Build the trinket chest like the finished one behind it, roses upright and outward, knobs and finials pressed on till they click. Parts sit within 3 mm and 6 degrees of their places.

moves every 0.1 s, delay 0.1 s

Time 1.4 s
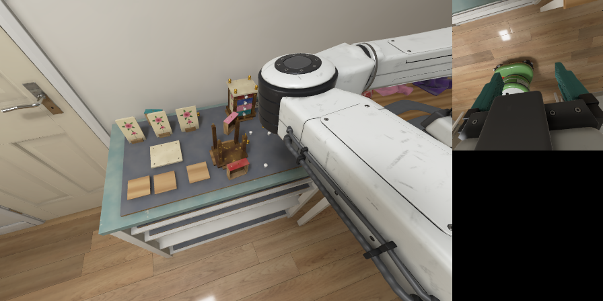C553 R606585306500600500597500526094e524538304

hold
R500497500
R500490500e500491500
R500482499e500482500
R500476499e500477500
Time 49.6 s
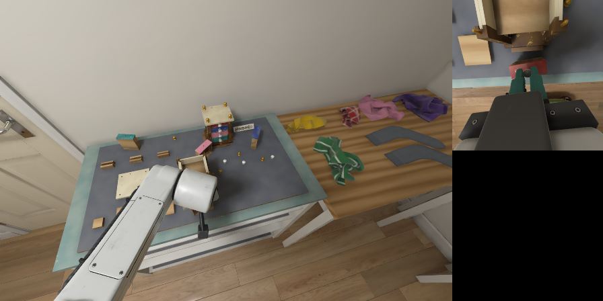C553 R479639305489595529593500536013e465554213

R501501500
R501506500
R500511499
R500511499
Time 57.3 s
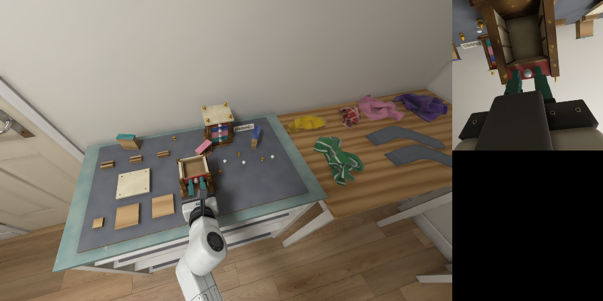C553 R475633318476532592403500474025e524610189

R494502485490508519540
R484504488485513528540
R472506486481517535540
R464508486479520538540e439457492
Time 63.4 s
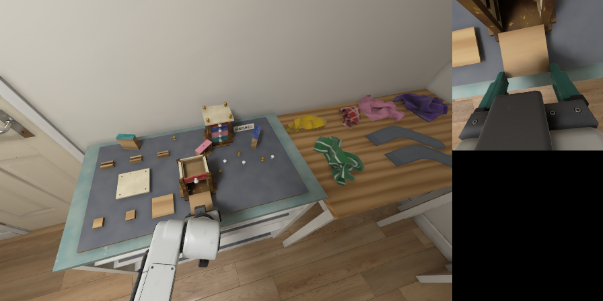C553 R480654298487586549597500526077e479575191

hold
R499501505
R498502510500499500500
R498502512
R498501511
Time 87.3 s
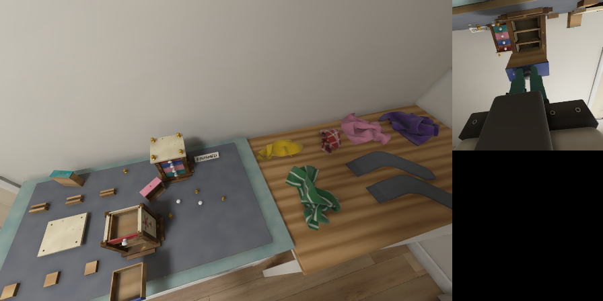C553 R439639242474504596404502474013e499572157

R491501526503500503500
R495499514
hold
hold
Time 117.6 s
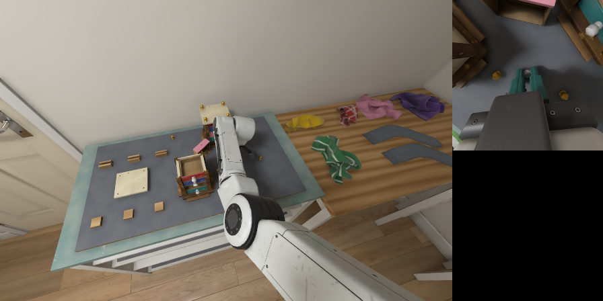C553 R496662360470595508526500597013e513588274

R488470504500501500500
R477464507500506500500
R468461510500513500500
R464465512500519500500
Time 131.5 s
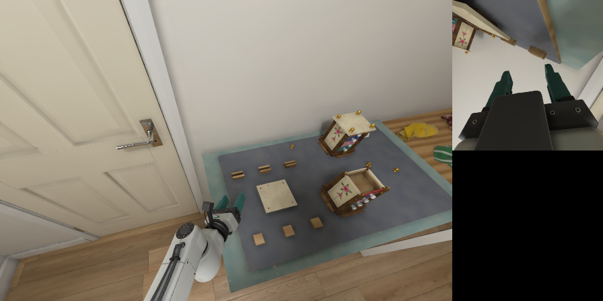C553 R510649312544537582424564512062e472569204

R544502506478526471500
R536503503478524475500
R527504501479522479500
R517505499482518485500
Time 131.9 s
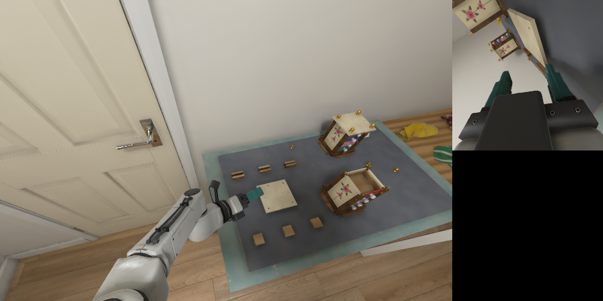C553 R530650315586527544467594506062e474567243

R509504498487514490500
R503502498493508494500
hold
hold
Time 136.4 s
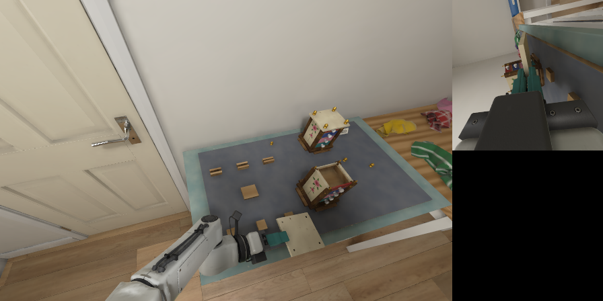C553 R546647278595521523480598495007e469562227

B489479498
B495490499
hold
R499500500
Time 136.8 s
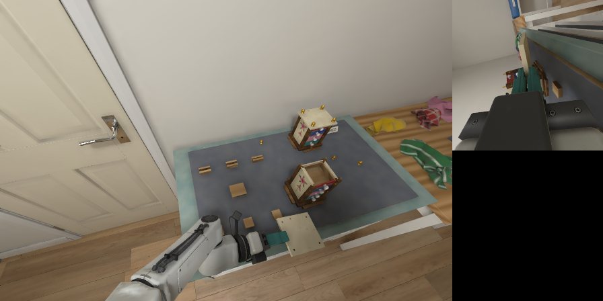C553 R546647279595521523480598495007e469562227

hold
hold
hold
R507491508
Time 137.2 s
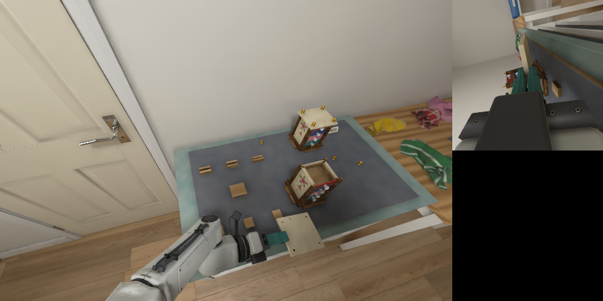C553 R546647279595521523480598495007e469562227

R516481516500500499500
R526469519501500498500
R534459518501500497500
R539451512501499496500
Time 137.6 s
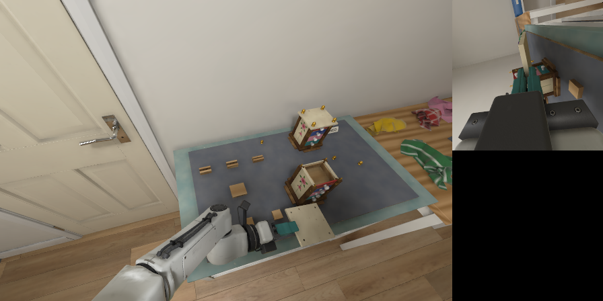C553 R554637285595519523481598495007e468559230

R540448509501499495500
R536450517502499493500
R528457530502499492500
R512476546502499492500e509508526
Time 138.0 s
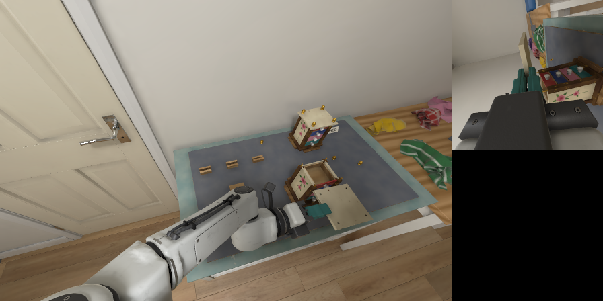C553 R570617292596512525489599497007e467553235

R498495556502499493500
R490510556502499495500
R489517547501499496500
R491518533500499497500
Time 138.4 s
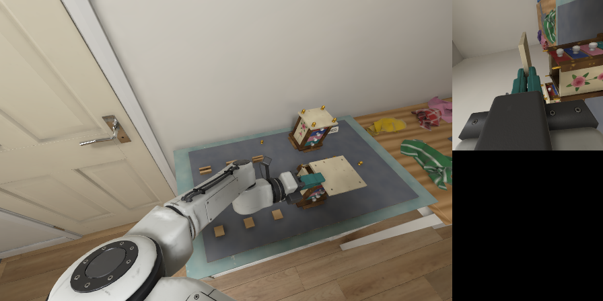C553 R569616314597502526498600500007e472559247

R494516519
R497509508
R499504502
hold
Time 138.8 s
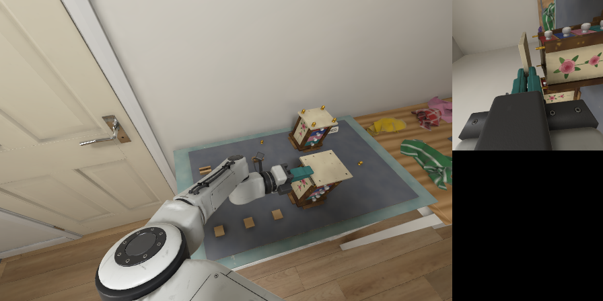C553 R567621322597500526500600499007e477565252

hold
R498505499501500499500
R497511498501500498500
R498513498
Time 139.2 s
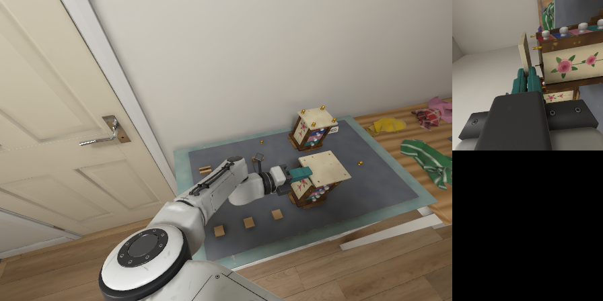C553 R566623321596500526500600500007e477566252

R500510499
R500505500
R500501500
R500500500
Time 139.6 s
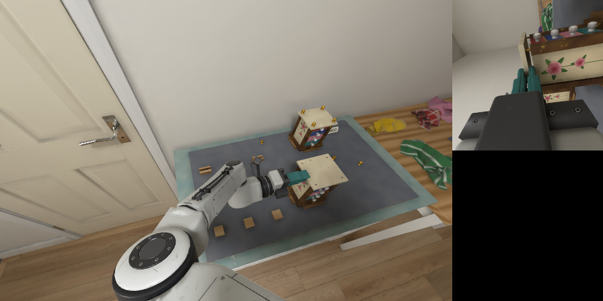C553 R566626321597499526501600500007e479570251

hold
R500500500
R500504500
R500508500500500500519
hold
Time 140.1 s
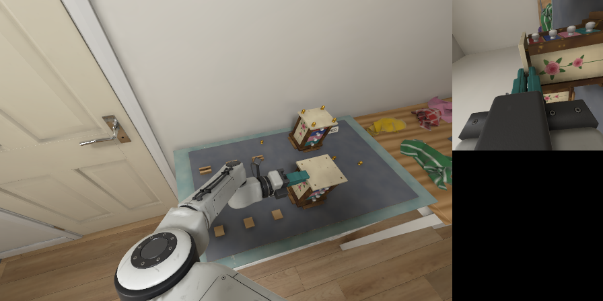C553 R566628321597499526501600500007e480571251

hold
hold
hold
hold
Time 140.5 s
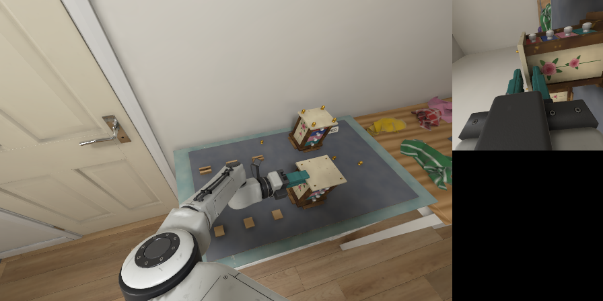C553 R566629321597499526501600500026e480572251

hold
hold
R488500496
R477499494
R477491495e490488494
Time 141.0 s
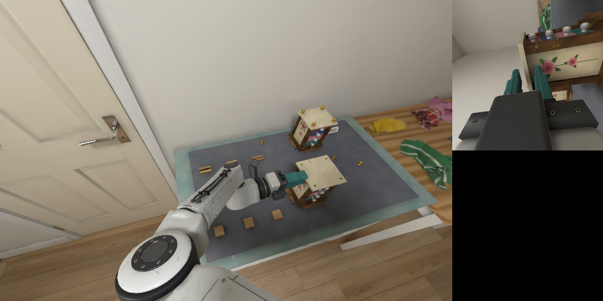C553 R563629320596499526501600500026e480571251

R488481498499500500500
R507469501492499502500
R526462503483497504500
R541462505473493506500
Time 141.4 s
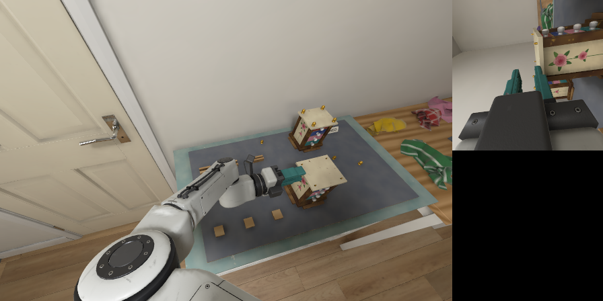C553 R561619320596503527499600492026e475563249

R549466507467490507500
R554473510463486508500
R556481512461483508500
R557490514461479507500
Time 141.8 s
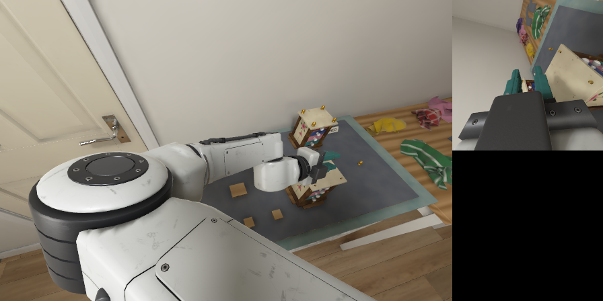C553 R583606323589529535495583445026e474540263

R558497516462476507500
R558506518464473506500e546515546
R556513520466470506500e548537539
R553521520468468505500e556548535
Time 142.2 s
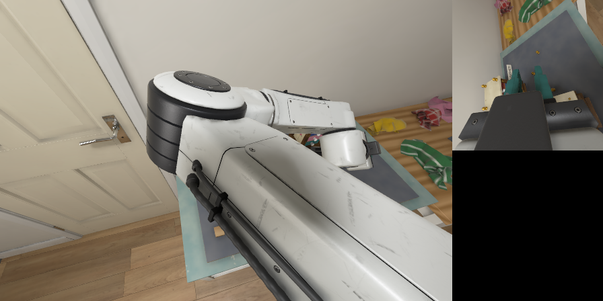C553 R610607332568561541522537410026e497538289

R551526521471467505500e566544533
R547533523475466505500e573539528
R544537524479466505500e577533522
R540542524482466505500e578528515
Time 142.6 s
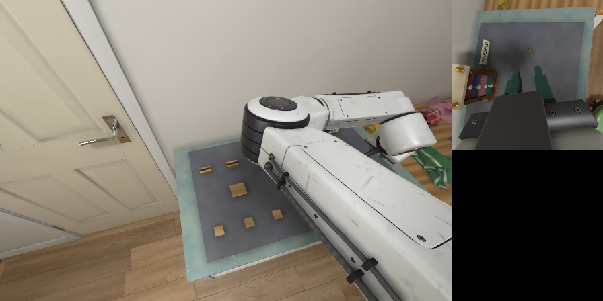C553 R629618340546579541558508419026e518551299

R536546525485467505500e578524508
R531548525488468505500e576521500
R527549524491470505500e574524491
R520548522494476504500e566525485
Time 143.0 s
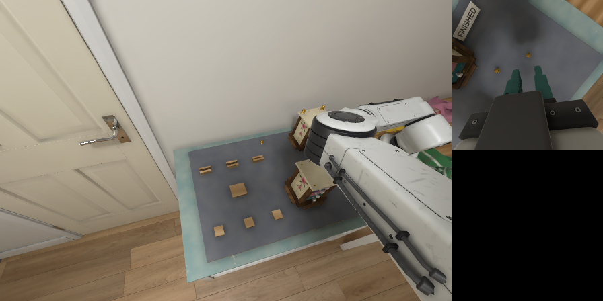C553 R645637349521590538589498454026e552562303

R513546519496482503500
R504537516499490502500
R499527512
R496515508
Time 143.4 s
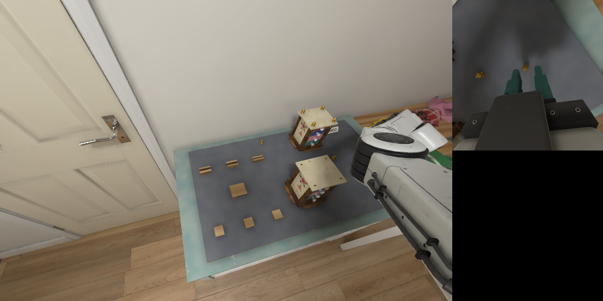C553 R650655356510593535597500475026e578570296

R498505504
hold
hold
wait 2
R499509501
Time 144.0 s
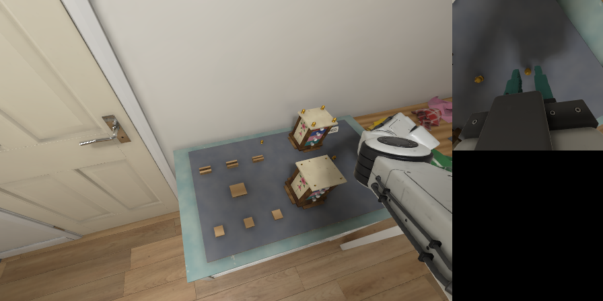C553 R650656357510593536597500474026e578570296

R499517501
R500518500
R500512500500500500474
R500506500
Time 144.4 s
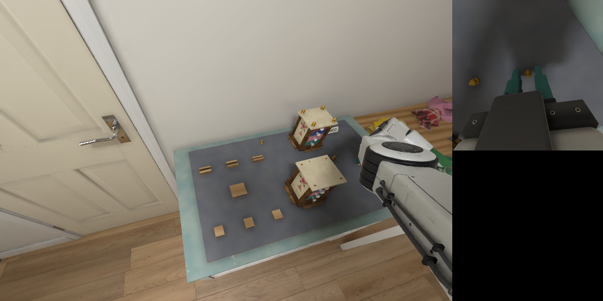C553 R649662358510593536597500474026e581572294

hold
hold
hold
hold
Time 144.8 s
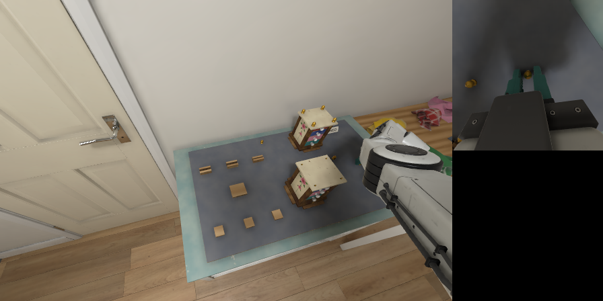C553 R649663358510593536597500474014e583573293

hold
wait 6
R501499500
hold
hold
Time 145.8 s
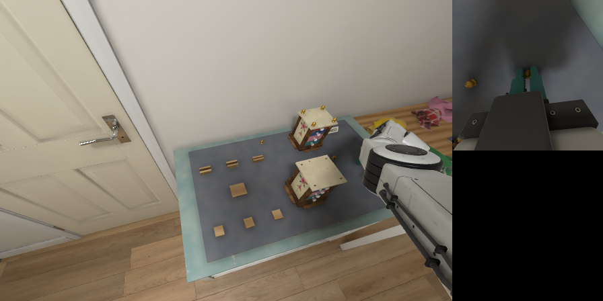C553 R649663358510593536597500474012e583573293

hold
R498490499
R496480498
R489471495
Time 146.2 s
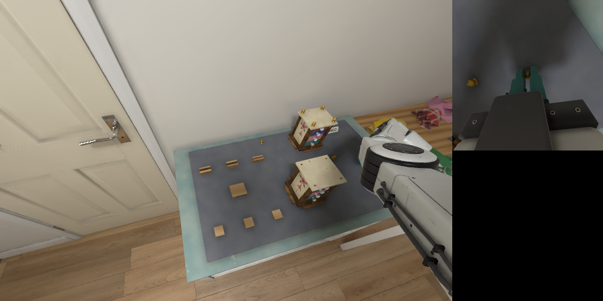C553 R649661358510593536597500474012e581573294

R482466489e457490516
R472459483
R465457478
R460457476
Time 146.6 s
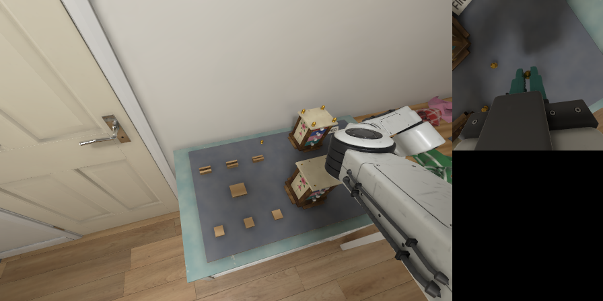C553 R640645352510592537597500474012e563569300

R457460475e444487503
R454464473e445485500
R452468472e446488495
R450472471e446490490
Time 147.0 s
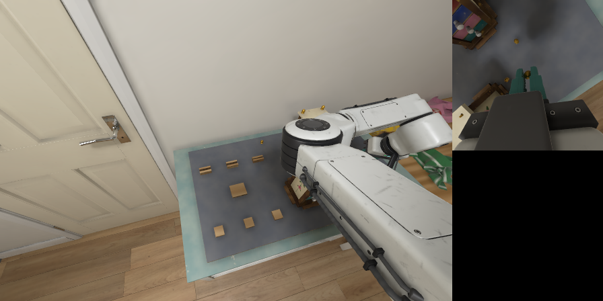C553 R622629341510592537597500474012e539564301

R449475471e447490486
R448479470e447491481
R447483470e447491476
R445487470e446492470
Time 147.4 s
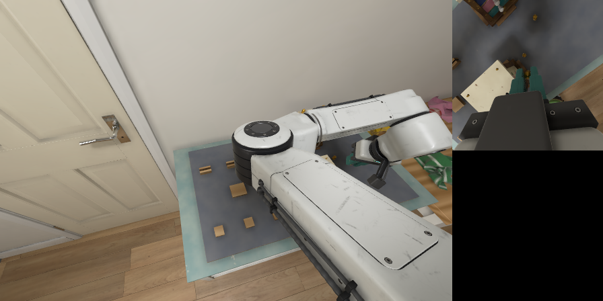C553 R597618327510593537597500474012e509559292

R445492471e448491466
R449498473e453492464
R456502476
R469507482
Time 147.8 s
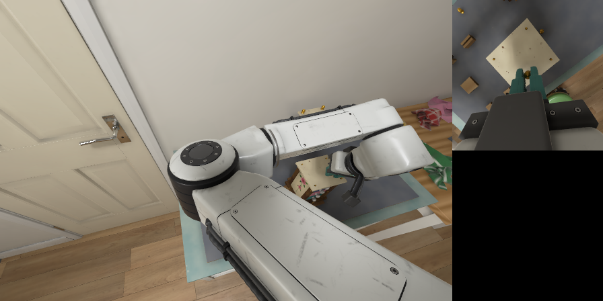C553 R578616316510593536597500474012e493556281

R481510488
R491508494
hold
R500500500
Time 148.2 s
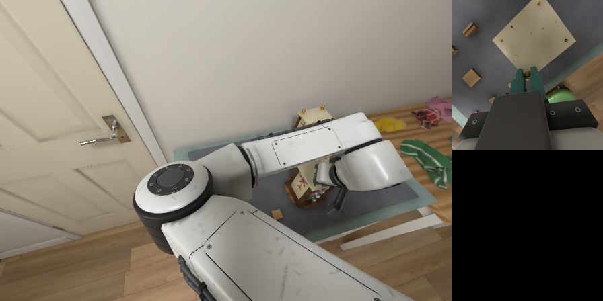C553 R571620312510593536597500474012e485557271

hold
R500500500
R500506500
R500511500500499500500
R500512500
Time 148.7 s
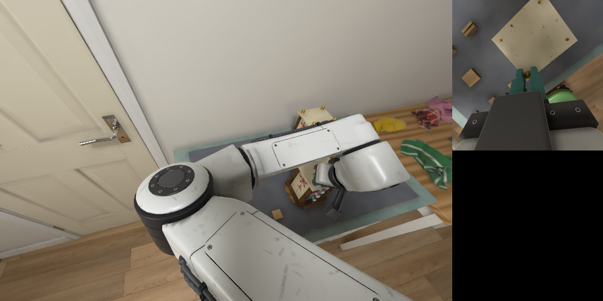C553 R571621312510593536597500474012e485558271

R500509500
hold
R501501500
hold
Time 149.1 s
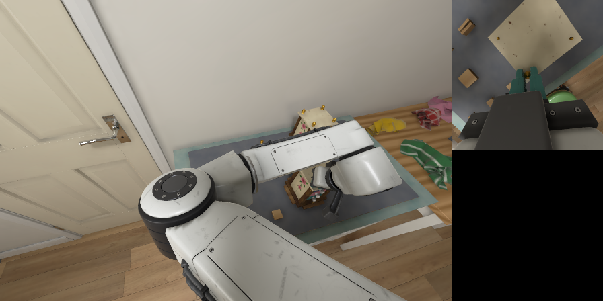C553 R571625312509593536597500475012e485560270

hold
R500499500500500500510
R500499500500500500509
hold
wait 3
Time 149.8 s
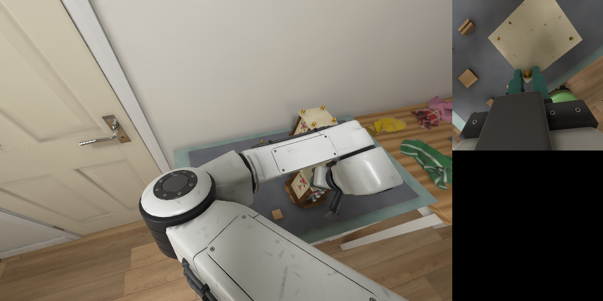C553 R571624312509593536597500475022e486560270

hold
R499498500494500502500
R499495500488500503500e509487517
R498493500483500505500
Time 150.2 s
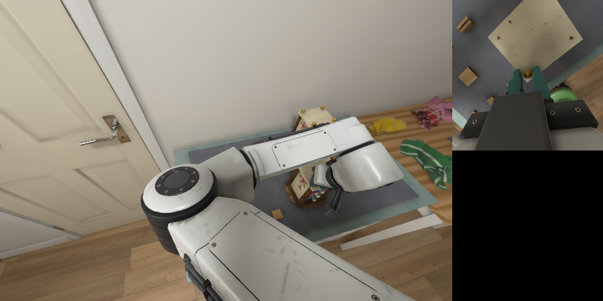C553 R570624312508595531597500475021e486559271

R498491500481500505500
R498491500482500504500
R499493500485500504479
R499496500491500503500
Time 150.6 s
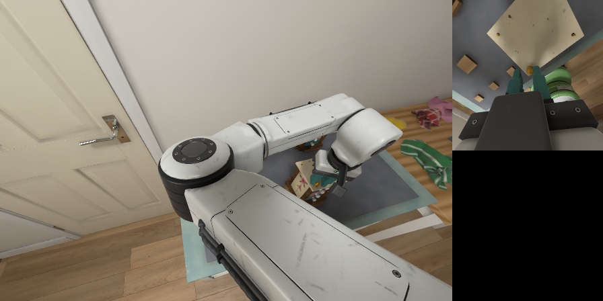C553 R570620312500600503597500475021e492553281

R500498500
hold
hold
hold
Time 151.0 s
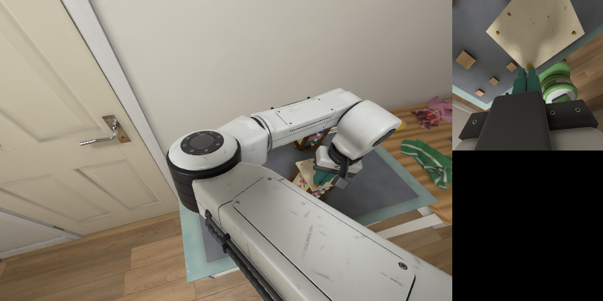C553 R570620312499600500597501475001e493553282

R500501500
R500505500
R500510500
R500513500
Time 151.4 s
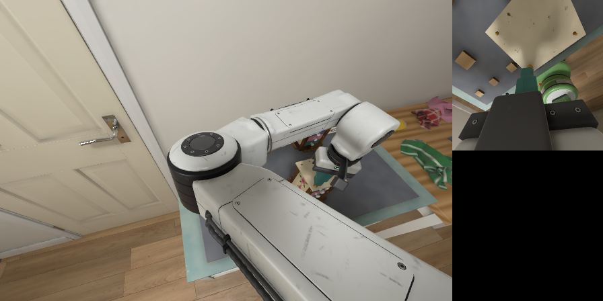C553 R569621312499600500597501475000e493554282

R500515500
R500516500
hold
hold
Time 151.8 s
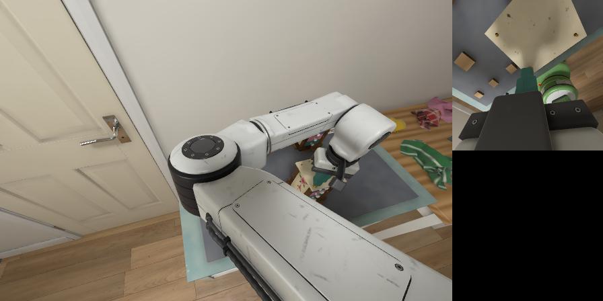C553 R570622313500600501597500475000e493555282

hold
R499504498
R500492499500500500526e499493502
R503483503500500500500
R508478508
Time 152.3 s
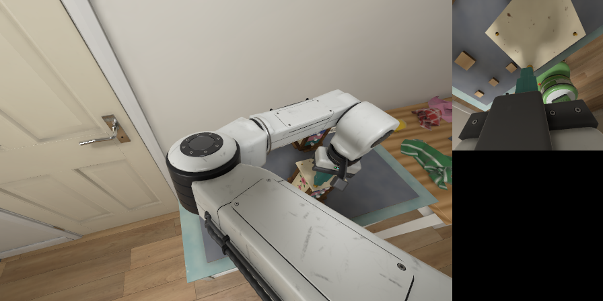C553 R570619312500600500597500475000e493553282

R520485517501500500500
R532492527503500499500
R541501534506500499500e538500527
R545507538507500498500e541501526
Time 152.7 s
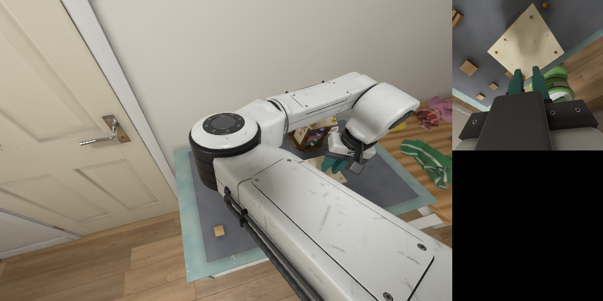C553 R582615323501600504597501475026e504551292

R546513539508500498500e541505522
R545518540509500497500e542509518
R543523539509500497500e541511514
R540527538509500498500e541513511
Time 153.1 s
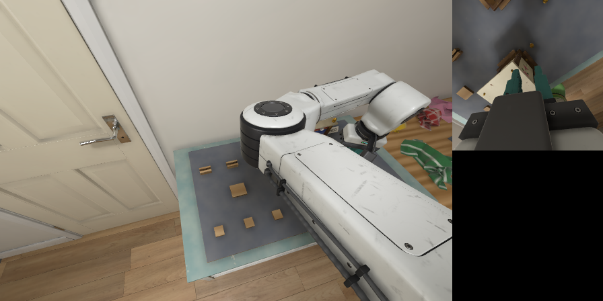C553 R601622340504599516597500475026e522554300

R538532537509500498500e539515507
R535535537510501497500e539518504
R531539535510501497500e538519501
R527543532509500497500e538519498
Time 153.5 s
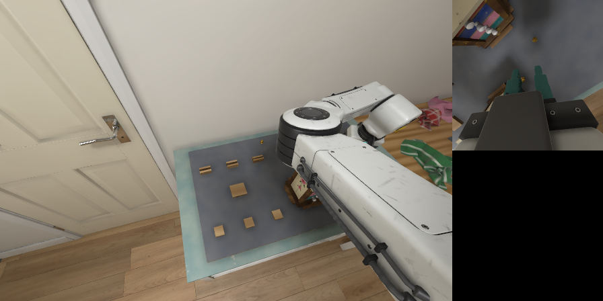C553 R616637356507596528597500474026e540561303

R521543526508500498500
R514539520507500499500
R508531512
R504523505502500499500
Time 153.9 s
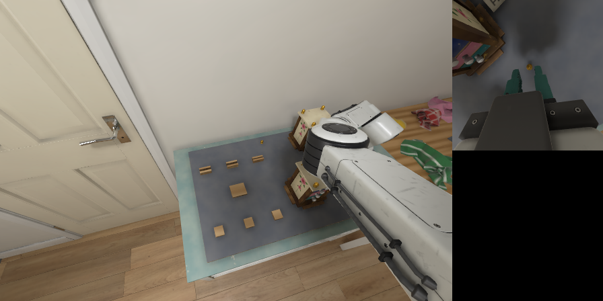C553 R623653364509593535597501475026e554568300

R501512502
hold
hold
hold
R500509500
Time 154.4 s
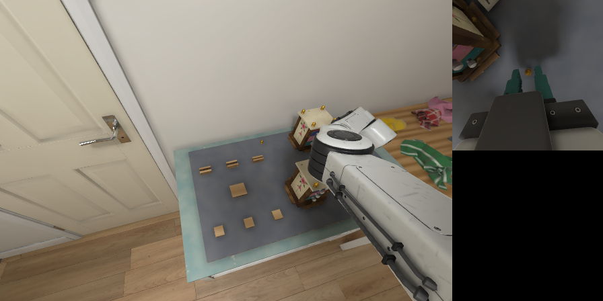C553 R623656365509593536597500475026e555570300

R500517500
R500518500
R500512500500500500474
R500506499
